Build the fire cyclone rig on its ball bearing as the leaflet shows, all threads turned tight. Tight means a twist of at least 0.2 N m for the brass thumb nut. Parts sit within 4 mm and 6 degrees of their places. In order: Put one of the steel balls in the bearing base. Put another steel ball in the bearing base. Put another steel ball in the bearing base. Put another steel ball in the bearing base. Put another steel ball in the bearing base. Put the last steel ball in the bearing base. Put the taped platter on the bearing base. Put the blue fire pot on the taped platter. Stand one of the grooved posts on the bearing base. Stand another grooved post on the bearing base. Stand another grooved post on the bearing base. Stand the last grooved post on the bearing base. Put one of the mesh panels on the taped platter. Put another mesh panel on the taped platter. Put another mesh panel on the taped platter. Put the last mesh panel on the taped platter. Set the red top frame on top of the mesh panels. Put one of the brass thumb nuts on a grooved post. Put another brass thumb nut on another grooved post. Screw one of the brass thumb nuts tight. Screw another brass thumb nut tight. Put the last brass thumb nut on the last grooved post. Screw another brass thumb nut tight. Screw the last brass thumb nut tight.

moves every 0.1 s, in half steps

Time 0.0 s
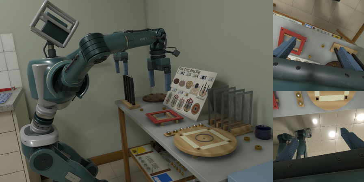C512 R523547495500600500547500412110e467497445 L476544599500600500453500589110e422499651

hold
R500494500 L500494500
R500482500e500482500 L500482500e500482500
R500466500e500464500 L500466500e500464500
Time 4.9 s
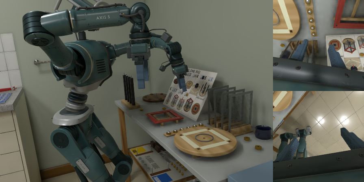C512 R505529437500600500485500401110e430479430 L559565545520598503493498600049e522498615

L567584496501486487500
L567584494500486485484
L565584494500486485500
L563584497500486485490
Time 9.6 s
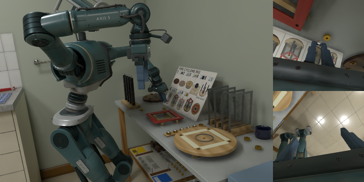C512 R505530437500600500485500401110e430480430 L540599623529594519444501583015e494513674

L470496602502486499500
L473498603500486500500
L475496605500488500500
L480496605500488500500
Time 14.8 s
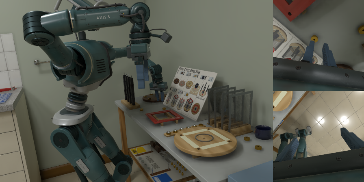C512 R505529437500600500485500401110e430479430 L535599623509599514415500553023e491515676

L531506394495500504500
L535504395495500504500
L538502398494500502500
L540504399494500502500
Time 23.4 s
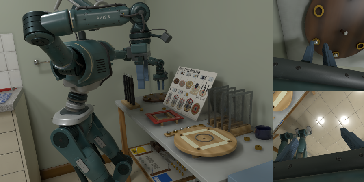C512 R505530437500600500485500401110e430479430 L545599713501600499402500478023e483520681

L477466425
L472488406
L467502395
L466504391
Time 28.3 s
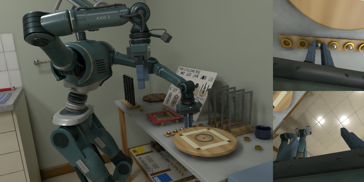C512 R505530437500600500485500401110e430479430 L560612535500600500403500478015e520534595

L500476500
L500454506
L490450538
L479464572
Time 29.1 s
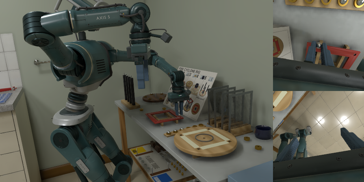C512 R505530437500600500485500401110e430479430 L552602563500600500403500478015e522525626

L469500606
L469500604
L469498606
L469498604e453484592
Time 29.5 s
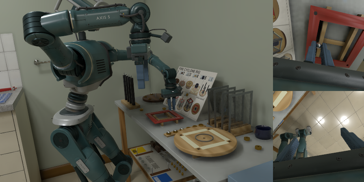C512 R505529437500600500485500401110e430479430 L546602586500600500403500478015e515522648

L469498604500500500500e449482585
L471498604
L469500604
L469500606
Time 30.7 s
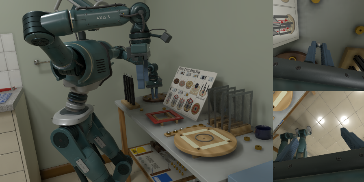C512 R505529437500600500485500401110e430479430 L527601655501600499403501478015e467516688

L469498604
L469500606
L471500604e441500504
L471498604e449502502
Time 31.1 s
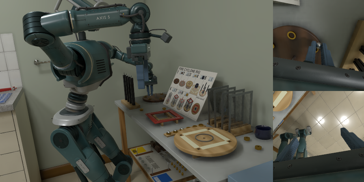C512 R505530437500600500485500401110e430479430 L520601678501600499403501478015e452515690

L469498604e456500500
L470498602e468500498
L472502595e479502500
L475506582500500500500e487502499
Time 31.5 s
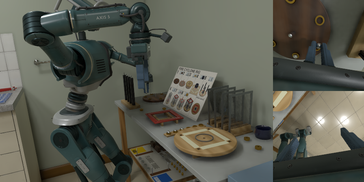C512 R505529437500600500485500401110e430479430 L514600700501600499403500477015e445515690

L485520550
L495532520
L501522504
L500508500
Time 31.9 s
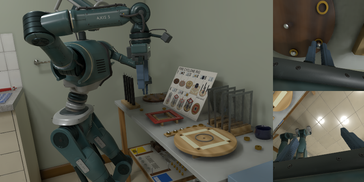C512 R505530437500600500485500401110e430479430 L513605704501600499403501478015e446515690

hold
L500500500
hold
L501508502
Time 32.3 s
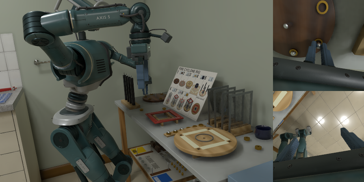C512 R505530437500600500485500401110e430479430 L513605704501600499403501478015e446515690

L499516502
L499520502499500502500
L500516500499500502510
L502508499500500500508
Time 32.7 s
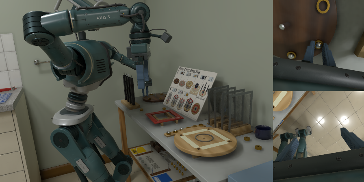C512 R505530437500600500485500401110e430479430 L513609704500600499403499477024e449516690

hold
hold
L500496500
L500474500
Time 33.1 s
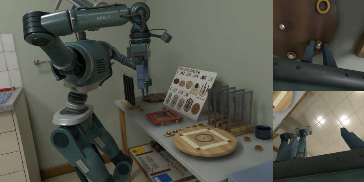C512 R505530437500600500485500401110e430479430 L513608704500600499403500477023e449516690

L500454494
L508454462
L517468427
L523484404
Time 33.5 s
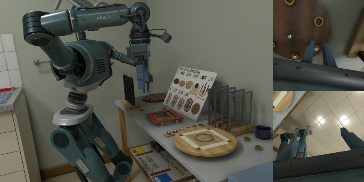C512 R505530437500600500485500401110e430479430 L515600694500600499403500477023e445515690

L525496395e520504498
L525502395e531506498
L525502395e541506497
L524502394
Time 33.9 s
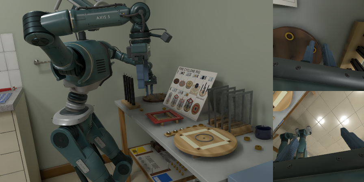C512 R505529437500600500485500401110e430479430 L520600670500600499403500477023e451515690

L524502394
L525500395500500500500
L525500395
L525502395
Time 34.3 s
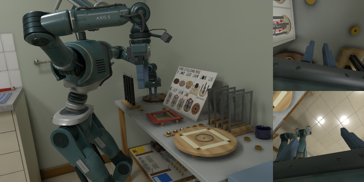C512 R505530437500600500485500401110e430479430 L525600647500600500403500478023e465516688

L524502394
L524502394
L525500395e586500459
L525500395
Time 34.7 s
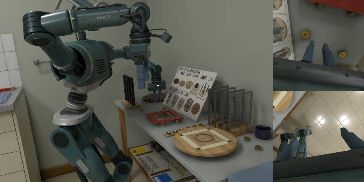C512 R505529437500600500485500401110e430479430 L530600624500600500403500478023e484518681

L525500395
L523502396
L525502395
L525502395
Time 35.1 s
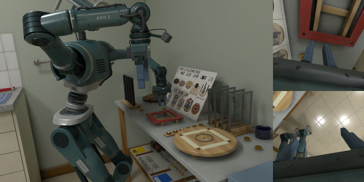C512 R505530437500600500485500401110e430479430 L536601601500600500403500477023e502520667

L523502396e566508417
L525500395e561506412
L527500395e554504410
L524500394e545510409
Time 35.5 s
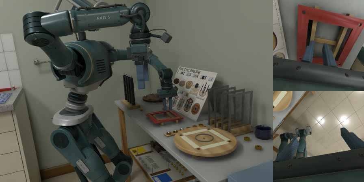C512 R505530437500600500485500401110e430479430 L541601578499600500403499477023e515521648

L525500395
L523502396
L525502395
L525502395
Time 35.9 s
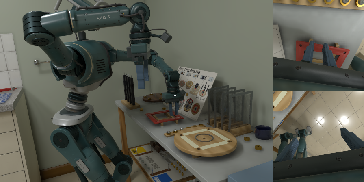C512 R505529437500600500485500401110e430479430 L546601555499600500403499477023e522524627

L523500396
L522500400
L522504409
L516516437
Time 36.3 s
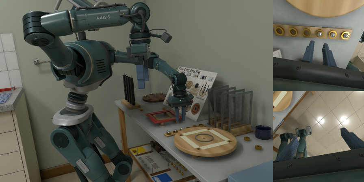C512 R505530437500600500485500401110e430479430 L550602534499600500403499477023e522527604

L508526469
L504520493
hold
hold
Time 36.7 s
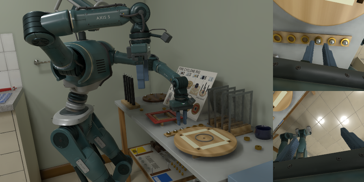C512 R505529437500600500485500401110e430479430 L551605532500600499403499477023e521530598

L500500500502500499500
hold
hold
L501514502
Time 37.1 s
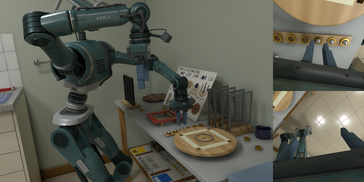C512 R505530437500600500485500401110e430479430 L551605532500600500403500477023e521530598

L501530502
L500534500
L498528501
L498516501
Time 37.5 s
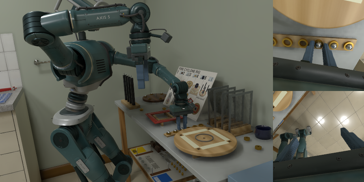C512 R505530437500600500485500401110e430479430 L551612532500600500403500477023e520533597

hold
hold
L500500500500500500478
hold
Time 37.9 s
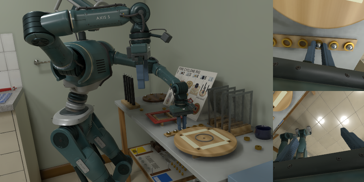C512 R505530437500600500485500401110e430479430 L551612532500600500403500477015e520533597

hold
hold
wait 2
L500474500
L500448506
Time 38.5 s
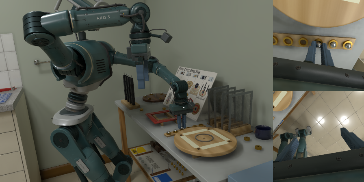C512 R505530437500600500485500401110e430479430 L551608532500600500403500477015e520532597

L494442537498496501500
L486454575498490501500
L481466597500486500500
L479476603501486502500
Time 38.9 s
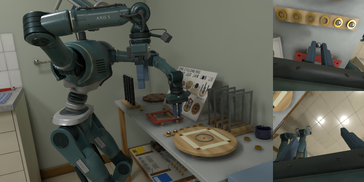C512 R505529437500600500485500401110e430479430 L548599548500600499405500470015e523525615

L478480608501486502500
L478480608501486502500e482476607
L478480608500484500500e475474603
L478480608500484500500
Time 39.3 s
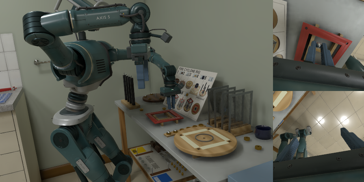C512 R505530437500600500485500401110e430479430 L543595572501600499409500460015e520520638

L478480608501486502500
L480480607501486502500
L480480607501484502500
L484480608500486500500
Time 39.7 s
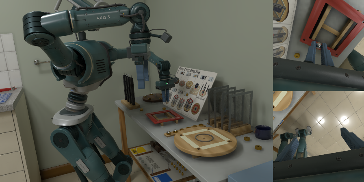C512 R505529437500600500485500401110e430479430 L539590595500600499414499450015e508517660

L490480607502486499500
L493480608502486501500e430486569
L497480609501486502500e430486561
L503480607500484500500e430490553
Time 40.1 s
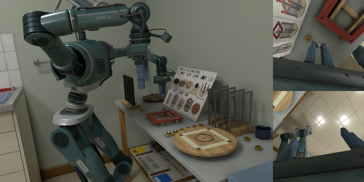C512 R505530437500600500485500401110e430479430 L538586619500600499420499441015e493514675

L507480608500484500500
L513480606500486500500
L517480607500486500500
L521480606502486499500
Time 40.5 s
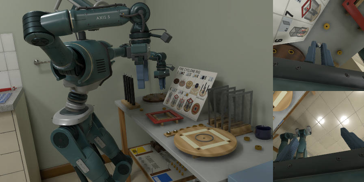C512 R505530437500600500485500401110e430479430 L541581642500600499427499432015e479514683

L521480606502486501500
L523480606501484502500
L523480606500484500500
L523480606500486500500
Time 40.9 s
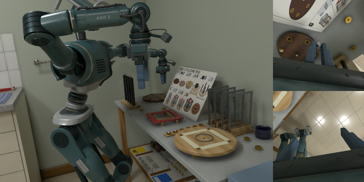C512 R505530437500600500485500401110e430479430 L547577666500600498435499424015e474514685

L523480606502486499500
L525484605502486499500
L525498603502484499500
Re500502500 L523518597502484499500e528496488
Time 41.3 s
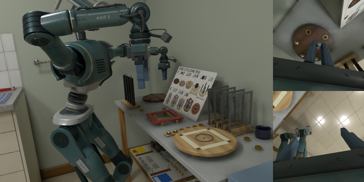C512 R505530437500600500485500401110e430479430 L552575688500600498444499417015e476514685

L517554574502490499500
L513584546
L506604521
L502604506
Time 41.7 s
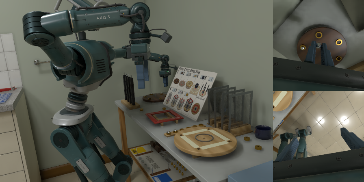C512 R505529437500600500485500401110e430479430 L554594698500600499447499415015e483517681

L500586500
L500560500
L500530500
L500510500
